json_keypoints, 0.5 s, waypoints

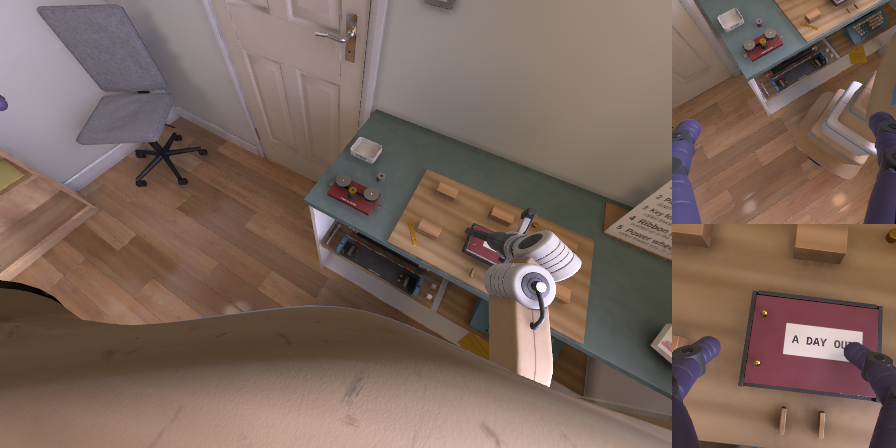R 389 -362 93, 52 -18 -83, -31 -95 1, 97, tips 0 -58 146, 0 55 146. L 175 329 524, 40 -51 -76, -80 -60 -2, 126, tips 0 75 146, 0 -74 147. Base. Head 8 62. Camera 76 11 668, 46 7 -88, 15 -99 0
{"right": {"points": [325.6, -340.8, 192.6, 406.8, -306.8, 92.4, 370.3, -417.6, 93.1], "thumb": [0.0, -58.0, 146.2], "index": [0.0, 55.3, 146.4]}, "left": {"points": [126.3, 389.2, 615.4, 116.5, 284.3, 522.4, 232.9, 372.7, 525.3], "thumb": [0.0, 74.6, 146.0], "index": [0.0, -74.1, 146.5]}, "base": [0.0, 0.0, 0.000], "head": [0.147, 1.085]}

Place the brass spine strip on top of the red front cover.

{"right": {"points": [328.1, -293.3, 192.0, 397.2, -264.9, 89.8, 383.7, -344.5, 90.4], "thumb": [0.0, -44.2, 146.3], "index": [0.0, 31.0, 130.6]}, "left": {"points": [126.2, 389.2, 615.4, 116.4, 284.3, 522.4, 232.8, 372.7, 525.4]}, "base": [-0.1, 0.0, 0.000]}
